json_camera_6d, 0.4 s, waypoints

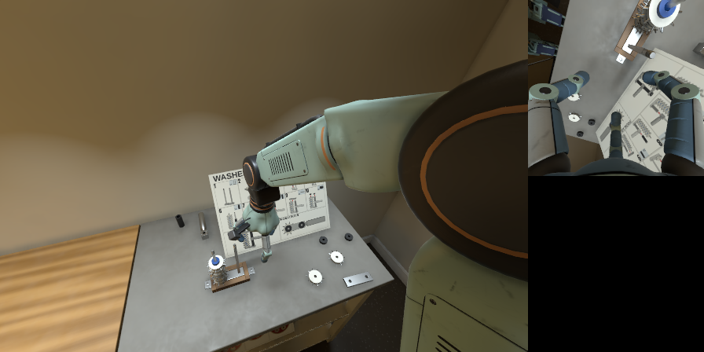R -15 188 573, -6 80 60, -30 -59 75, 86, tips 0 -51 147, 44 25 147, -44 25 146. Base. Camera 1534, 0 -78 -63
{"arm": {"position": [-0.015, 0.188, 0.573], "rotation": [-0.952, 0.134, -0.276, -0.300, -0.591, 0.749], "gripper": 0.086, "thumb": [0.000, -0.051, 0.147], "index": [0.044, 0.025, 0.147], "middle": [-0.044, 0.025, 0.146]}, "base": [0.000, 0.000, 0.000]}

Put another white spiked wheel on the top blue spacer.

{"arm": {"position": [0.124, 0.264, 0.608], "rotation": [-0.917, 0.238, -0.319, -0.398, -0.574, 0.715], "gripper": 0.086, "thumb": [0.000, -0.051, 0.147], "index": [0.044, 0.025, 0.147], "middle": [-0.044, 0.025, 0.147]}, "base": [0.000, 0.000, 0.000]}
